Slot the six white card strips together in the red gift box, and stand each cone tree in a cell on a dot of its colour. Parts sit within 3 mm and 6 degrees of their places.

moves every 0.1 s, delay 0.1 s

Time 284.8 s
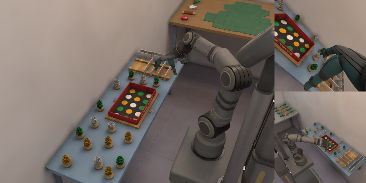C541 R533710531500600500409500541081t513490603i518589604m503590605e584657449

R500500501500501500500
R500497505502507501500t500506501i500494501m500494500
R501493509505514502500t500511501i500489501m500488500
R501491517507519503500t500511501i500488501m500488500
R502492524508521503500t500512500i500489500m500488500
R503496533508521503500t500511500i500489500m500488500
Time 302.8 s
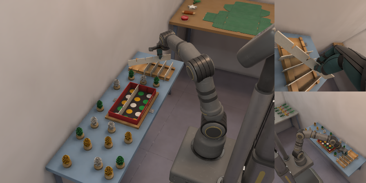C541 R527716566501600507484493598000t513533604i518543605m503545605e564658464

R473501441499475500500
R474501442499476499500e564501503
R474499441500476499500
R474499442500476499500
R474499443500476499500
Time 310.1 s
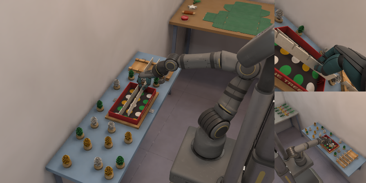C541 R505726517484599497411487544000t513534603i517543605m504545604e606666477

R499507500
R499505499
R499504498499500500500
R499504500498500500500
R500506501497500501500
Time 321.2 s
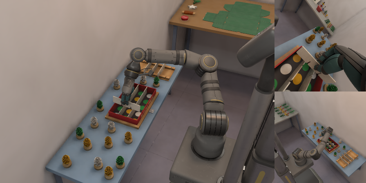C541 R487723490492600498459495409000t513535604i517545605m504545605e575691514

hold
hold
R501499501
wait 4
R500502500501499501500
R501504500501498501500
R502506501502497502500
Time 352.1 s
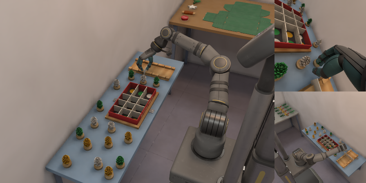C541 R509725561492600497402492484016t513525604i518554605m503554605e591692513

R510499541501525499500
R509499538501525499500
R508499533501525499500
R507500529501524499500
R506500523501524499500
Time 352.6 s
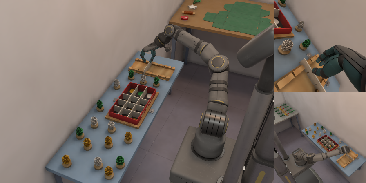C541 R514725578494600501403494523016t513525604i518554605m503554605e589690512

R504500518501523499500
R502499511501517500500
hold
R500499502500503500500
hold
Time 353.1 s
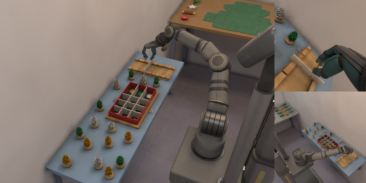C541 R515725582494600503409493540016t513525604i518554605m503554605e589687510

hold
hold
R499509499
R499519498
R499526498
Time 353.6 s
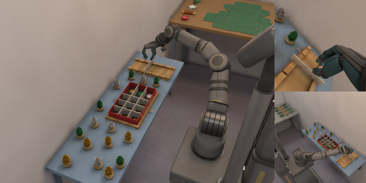C541 R514727582494600502409494540016t513525604i518554605m503554605e589687510

R499525499
R500520500
R500515500t500501500i500498500m500498500
R500510500t500503500i500496500m500496500
R500506500i500496500m500496500
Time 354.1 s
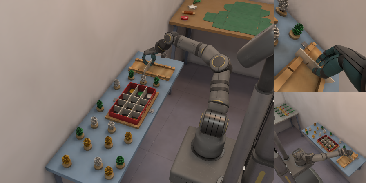C541 R514736581494600502409494540014t513526604i518552605m503552605e591690511

Rt500503500i500495500m500495500
Rt500503500i500495500m500495500
Rt500503501i500495500m500495500
Ri500495500m500495500
Rt500503500i500495500m500495500
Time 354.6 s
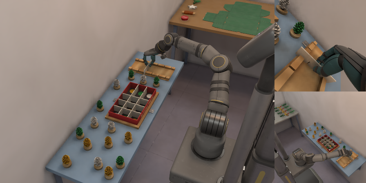C541 R515736581494600502409494540003t513530605i518545606m503545605e591690511

Rt500505500
Rt500503500m500499500
Rt500506498i499496498m500498498
Rt501511496i499493497m501496498
Rt501514494i499491496m501495497
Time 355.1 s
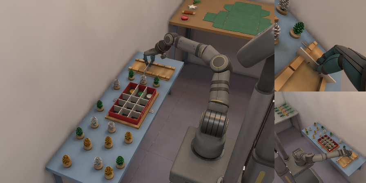C541 R514736581494600502409494540000t513532605i518543606m503543605e591690511

R499495500
R499486500t501514495i499490496m500494497
R499475498500499500500
R499465494500497500500
R497462487501493500500
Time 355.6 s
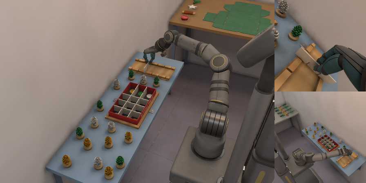C541 R514730581494600502408494539000t513532604i517543605m503543605e590688511

R495466479501486500500
R494474472501481500500
R493482467501477500500
R491488463501476500500
R491492462501476500500
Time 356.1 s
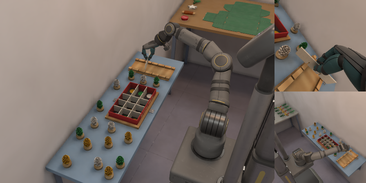C541 R512719568493600503401493511000t513532605i517543605m503543605e592686509

R491495461500476500500
R491497461500476500500
R491499461501476500500
R491500461501476500500
R491500461501476500500
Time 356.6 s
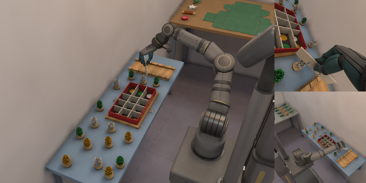C541 R508718552493600502403493476000t513532605i517543605m503543605e594687509

R491500461501476500500
R491500461501476500500
R491500461500476500500
R491500462500476500500
R491501464500476500500
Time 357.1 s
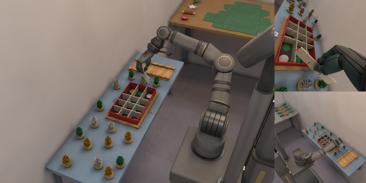C541 R505718537492600501415494448000t513532605i517543605m503543605e593688510

R492502467501476501500
R493504470501476501500
R494507475501476500500
R495509480501476500500
R496511486501476500500
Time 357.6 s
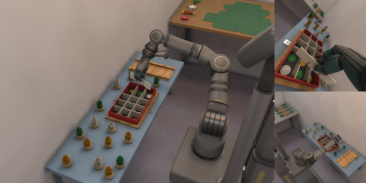C541 R502720525491600499438494421000t513532605i517543605m503543605e588691513

R498511491501476500500
R499509495501480500500
R499505498
hold
hold
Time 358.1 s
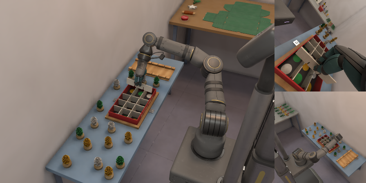C541 R501723522491600499459495409000t513532605i517543605m503543605e582694515

hold
R500501500
R500503500500499499500
R500506500501498498500
R499507499501497498500
R499507499
R499507499
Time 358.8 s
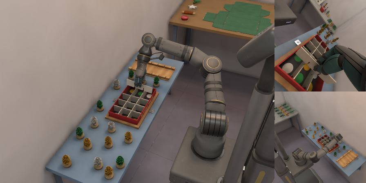C541 R501725522493600499462497408000t513532605i517543605m503543605e581695515

R500507500
R500506500
R501504500
R501503500500500499500
R501503500499500497500i499491496m500496498
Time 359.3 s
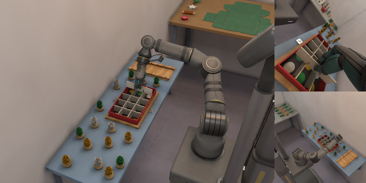C541 R501728522493600499462497408000t513532605i517543605m503543605e582695516

R499503500498500496500
R498503500498500495500
R498503501498500496500
R498504501
R499506501
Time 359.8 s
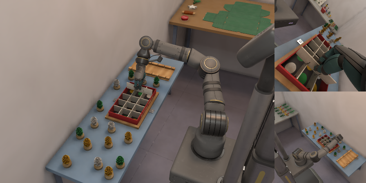C541 R501729522499600497462497408000t512533604i516543605m503543605e579696516

R499507500
R500507500
R500507500
R500508500
R500508500
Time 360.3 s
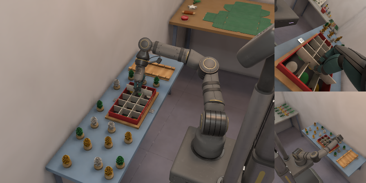C541 R501732522499600497462497408000t512533604i516543605m503543605e579697517

R499508500
R499508500
R499509500
R499509500
R499509501t501512496
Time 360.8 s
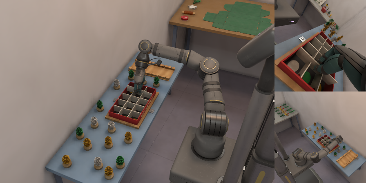C541 R501735522499600497462497408000t512533604i516543605m503543605e579698517

Rt500506498i500496498m500498499
R500503500t500499500i500501500m500500499
Rm500501500
Rt500498500i500502500m500502500
Rt500498500i500502500m500503500
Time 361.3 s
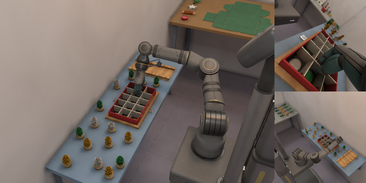C541 R501737522499600497462497408001t512531605i516544605m503544605e580699517

Rt500496500i499504500m500504500
Rt500493500i500509500m500509500
Rt501496500i501508500
Rm501505500
Ri501502500
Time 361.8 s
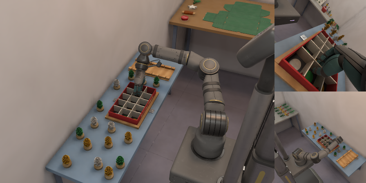C541 R501737522499600497462497408015t512525605i517553605m503553605e580699517

hold
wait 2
R500490500500501500500t500497500i500503500m500504500
R500479501500503500500t500491500i500509500m500509500
R502470505501510499500t500488500i500512500m500512500
R504468510502517499500
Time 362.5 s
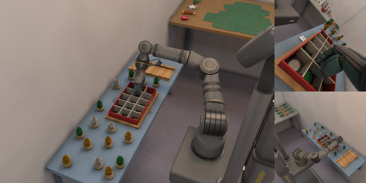C541 R501731522499600497458497409030t513518605i517561605m503561605e580696516

R505470512502522499500
R505475512502522499500
R504484508502516499500
hold
R500497501
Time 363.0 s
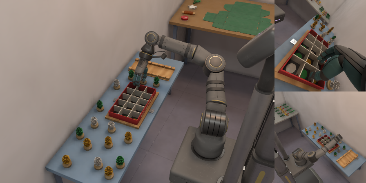C541 R503722526500600500437500422040t513513605i517566605m503566605e585690513

R499499500500501500500
hold
R500500500
Ri500501500m500499500
Rt500494501i499507501m500492497
Rt500486501i498515501m501477482
Rt500480499i496520499m501472466
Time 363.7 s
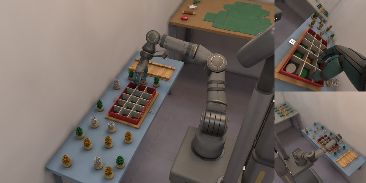C541 R503722527500600500436500423043t513510605i517570606m504561603e585690513

Rt500482498i496516498m501480466
Ri498509498m500492477
Ri499503499m501499488
Rm501500494
hold
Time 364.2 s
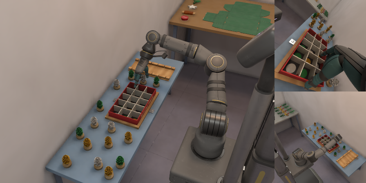C541 R503722527500600500436500423060t513490603i513589604m505537565e585690513

R499498500500504500500t500509501i499495501
R498496501500511500500t500515501i499490501
R496494502500518500500t500515501i500489501
R494494503500523500500t500512500i500488500
R491495504500524500500t500512500i500488500
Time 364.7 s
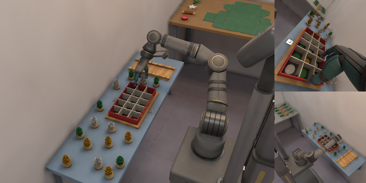C541 R502721527500600500424500435039t513505605i513577605m506537563e588687511

R489495505500524500500t500506500i500488500
R487496506500524501500t500505500i500495500
R485497506500524501500t500503500i500495500
R484498507500524501500
R482499508500524500500t500499500i500499500
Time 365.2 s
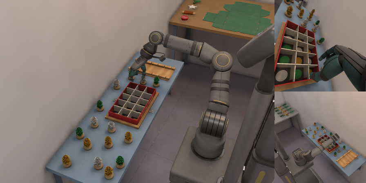C541 R497719529500600500406500465025t513513605i513565605m506537563e590682506

R481499509500524500500t500503500i500495500m500500499
R479499509500524500500t500501500i500499500m499500500
R478500509500524500500t500505499i500495499m500500499
R477500510501524500500t500501500i500501500m499500500
R477500510501523500500
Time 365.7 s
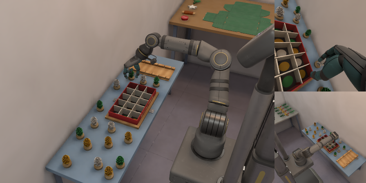C541 R489719533500600499400500496020t513516604i513561605m505537562e584675502

R478500510501523500500
R478501510500524500500t500499500
R479502509500524500500
R480502508500524501500
R482503508501524501500
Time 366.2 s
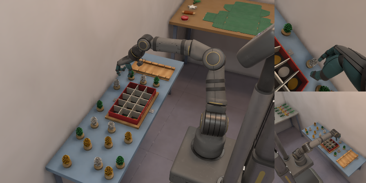C541 R480720537501600499405501530022t513515605i513563605m505537562e575670496

R484504507501524501500
R486505507501524500500
R487506506500524500500
R489507505500524500500
R491508504500524500500
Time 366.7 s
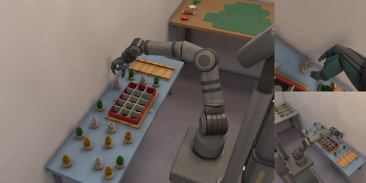C541 R474722539500600499420501561022t513515604i513563605m505537562e566668491

R494508503501524500500e485500496
R496508502501524500500e487502499
R498507501501524500500e489504501
R499505501501520500500e491504501
R499503500
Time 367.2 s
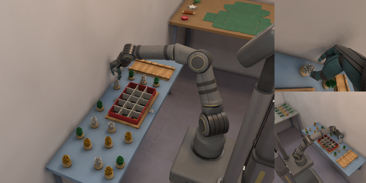C541 R472725540500600500446500584022t513515604i513563605m505537562e560669490

hold
hold
hold
R500510500499493500500
R501518500499487500500e510505512
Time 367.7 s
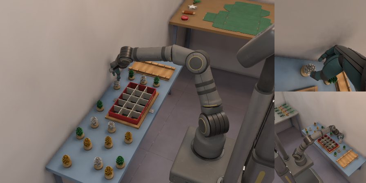C541 R472726540500600500451500587022t513515604i513563605m505537562e560669491

R501523500499487500500e510506514
R501520500t500503500i500497500m501500500e506505510
R500513499t500505500i500495500e502503505
R500507500t500505500
Rt500505500i500495500
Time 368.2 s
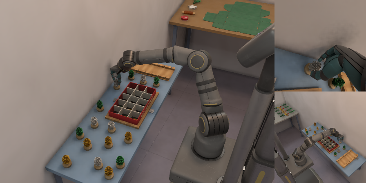C541 R472733540500600500441500581018t513518604i513560605m505537562e562671495

Rt500504500i500495500
Rt500499500i500499500
Rt500504499i500496499
Rt501508498i501492498m500500498
Rt501511497i501490497m500500497
hold
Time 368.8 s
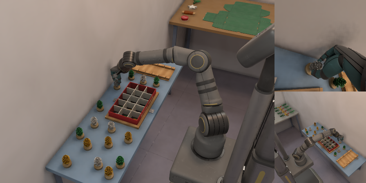C541 R472734540500600500441500581014t513521604i513557605m506537561e562671495

Rt500511497i501489497m500500497
Rt500511498m500500497
hold
Rm500500497
hold
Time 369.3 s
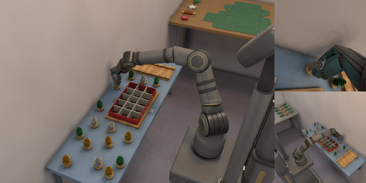C541 R472734540500600500441500581013t513521604i512557605m506537556e562671495

hold
R501492500m500500498
R501483500500501500500
R505471495500504500500
R510466488500507500500m500501499
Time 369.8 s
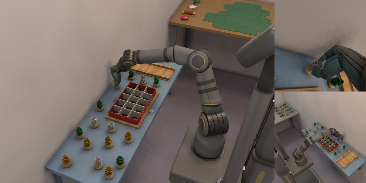C541 R472729540500600500442500582013t513521604i512557605m506537554e563670494

R520469477500510500500
R529478467500511500500
R532489463500511500500
R531496465500511500500
R525502472500511499500
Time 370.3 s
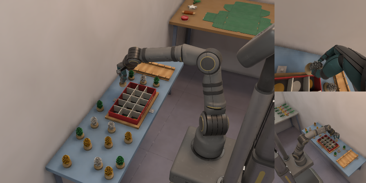C541 R483720528499600500455499589014t513521604i512557605m506538553e570660477

R519504479500511499500
R511504488
R506502495
hold
hold
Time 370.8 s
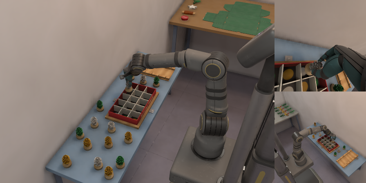C541 R488722522500600500464499593014t513521604i512557605m506538553e570657468

hold
R499511500499500500500
R498522500
R498529500
R498527500e496504512
R499519500
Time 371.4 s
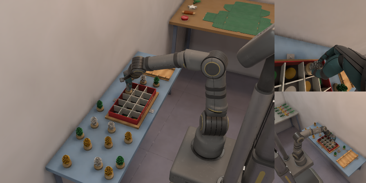C541 R488728522500600500464500593014t513521604i512557605m506538553e570659472

R500512500t500508498i501492498
Rt500503500i500497500
R500503501t500499500i500501500
Rt500499500i500501500
Rt500498500i500502500
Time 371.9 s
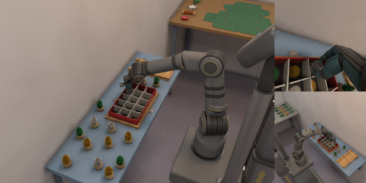C541 R488733522500600500464500593015t512520605i512558605m506538553e569659473

hold
Ri500501500
Rm500500501
Rm500499504
R500494500t500496500i500504500m500498506
R500483500m500499506
